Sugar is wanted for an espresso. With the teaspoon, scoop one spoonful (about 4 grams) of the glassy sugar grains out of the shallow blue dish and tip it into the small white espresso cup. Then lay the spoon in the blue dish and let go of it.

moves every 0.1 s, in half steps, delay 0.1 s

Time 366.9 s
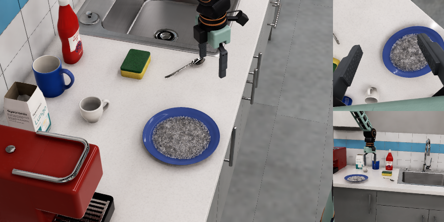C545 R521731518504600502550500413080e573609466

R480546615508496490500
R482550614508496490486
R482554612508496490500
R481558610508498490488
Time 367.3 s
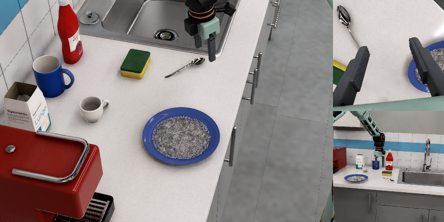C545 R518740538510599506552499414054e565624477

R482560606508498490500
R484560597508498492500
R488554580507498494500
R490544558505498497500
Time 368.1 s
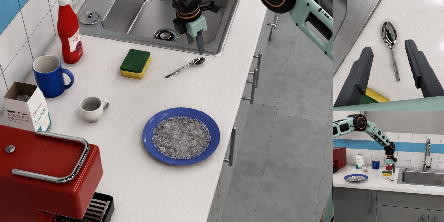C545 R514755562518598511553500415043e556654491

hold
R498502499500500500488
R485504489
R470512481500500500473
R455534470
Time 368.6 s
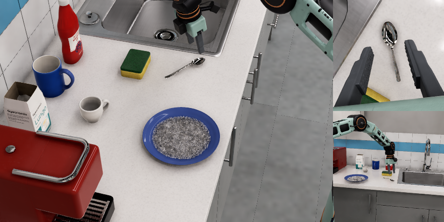C545 R513755562518598511553500415036e556654490

R450556468
R460572473
R478570485
R492558494
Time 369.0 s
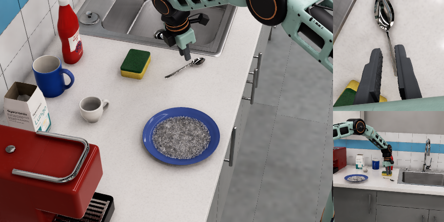C545 R505764557518598511553500415016e551661489

R500542500
R500524500
hold
hold
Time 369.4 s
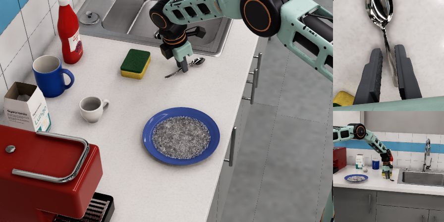C545 R504772557518598511553500415017e549667489

R500498500500500500483
hold
hold
hold
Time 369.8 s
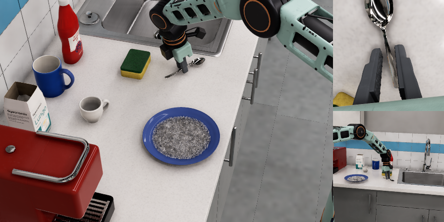C545 R504773557518598511553500415016e549668489

hold
hold
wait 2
R503480495500498500500
R503462489498496499500
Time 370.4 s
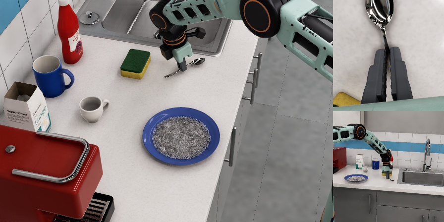C545 R504773557518598511553500415006e549668489

R506442467492488492500
R510438444484480486500
R513442422478472481500
R516448411476470479500
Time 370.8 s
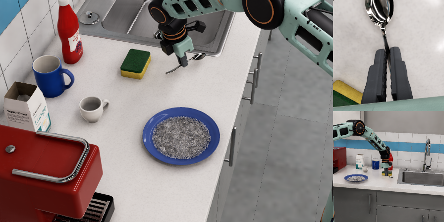C545 R505765552521597508558495419006e550660487

R518460402474470478500
R517468398474470478500
R518474394474468478500
R519478392476468479500
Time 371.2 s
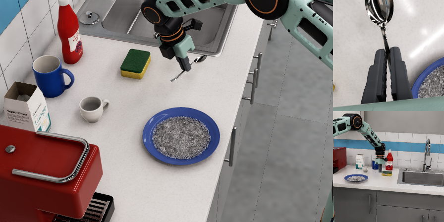C545 R508757536532595499570476433006e549651482

R521484389476468479500
R521488389476468477500
R519492390474468478500
R519496392474470478500e487488472
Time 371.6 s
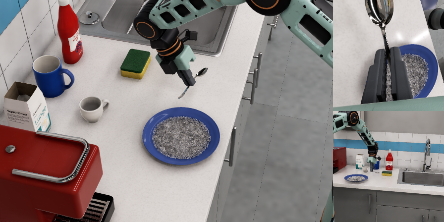C545 R511754516544590493577458453006e547645476

R521502389476470479500e485492475
R521506391476470479500
R521510389476468479500
R519516392476468477500
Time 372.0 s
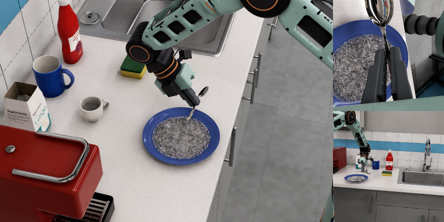C545 R515754497557582490578443475006e544643472

R520524395476470479500
R518530402478472481500
R515532422482478486500
R510528444487484489500
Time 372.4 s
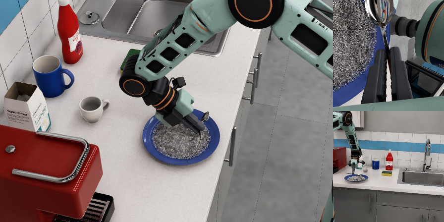C545 R518758479568573491573431498006e539645466

R505518470492492494500
hold
hold
hold
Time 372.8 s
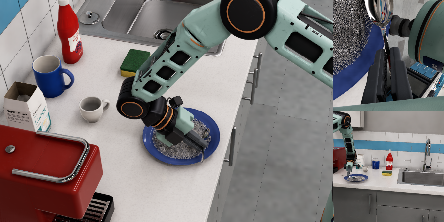C545 R519762471573568491569428508006e536649464

R500510500501500504500
R498520501500500506500
R490520503
R479512507501500504500
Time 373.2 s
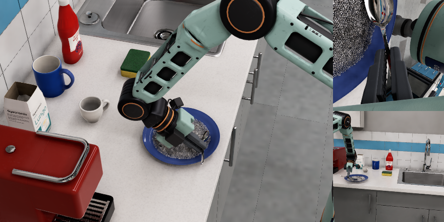C545 R519764471571570491570429508006e536649464

R455508516509496502500
R434508523515494500500
R409508530516492500500
R401504532514492496500
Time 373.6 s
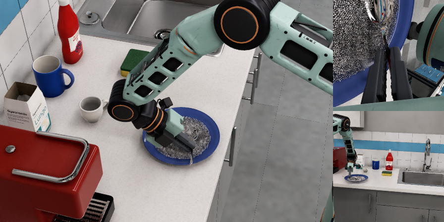C545 R510765474571571496571430506006e533654463

R434488525505488488500
R486474516497480480500
R545470523490462484500
R584478538484446496500
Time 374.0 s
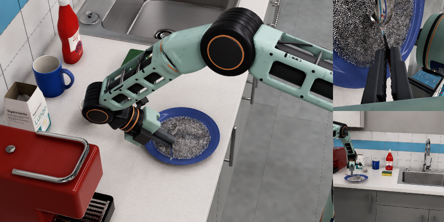C545 R501763478576565504565424510006e527666458

R610488556485432506500
R623498567488424511500e560372515
R611504562492430510500
R575510540494450508500
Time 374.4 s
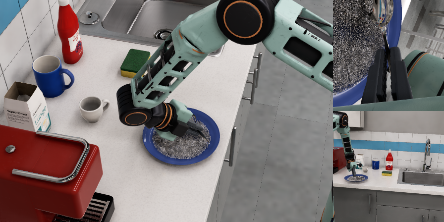C545 R520762488567568529556428541006e534648459

R520514513499472504500
R457518486506484507500
R415520468513490509500
R392514458513492511500
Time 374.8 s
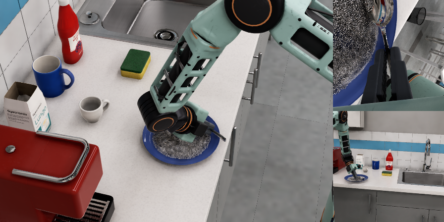C545 R521764490558571541550430551006e537641459

R403504459511496503500
R442484476510502491500
R493472487506514482500
R543472489494534485500
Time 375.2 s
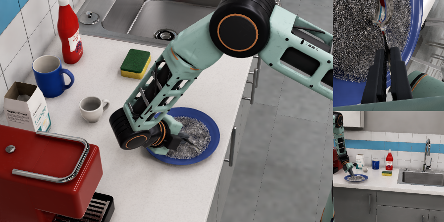C545 R507764484557567547549426546006e529648451

R574482483484550494500
R595498484485554506500
R590510487488548509500
R560514491494532508500
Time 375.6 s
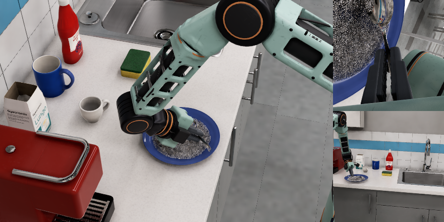C545 R519762482569568525558428537006e533647456

R513514495499516504500
R462516497509502504500
R419516498516494504500e466542474
R380512498516492506500
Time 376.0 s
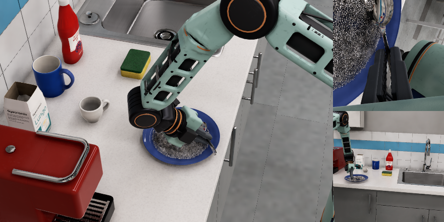C545 R520765481569570519564429530006e535646460

R371510496512494513500
R395510494501498535500
R432512493490502558500
R460510496479504580500
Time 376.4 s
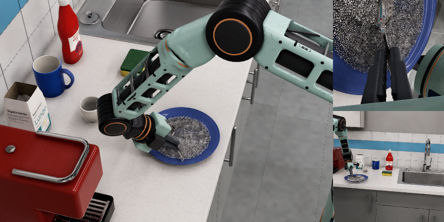C545 R500767480559577524571436529006e529654455

R472508495476506589500
R473504493472506592500
R477496492475506587500
R482488494484506572500
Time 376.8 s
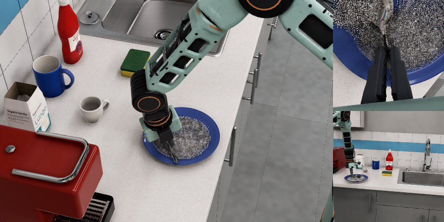C545 R494769479513599511593484532006e542637464

R489482499498504554500
R499476502514502529500
R505474505522500513500
R505480505518500504500
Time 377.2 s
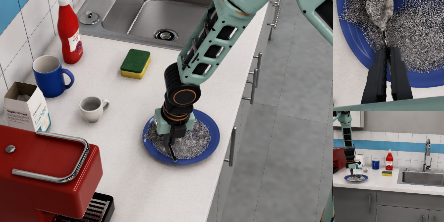C545 R493766479484598511595512530006e550627465

hold
hold
hold
hold
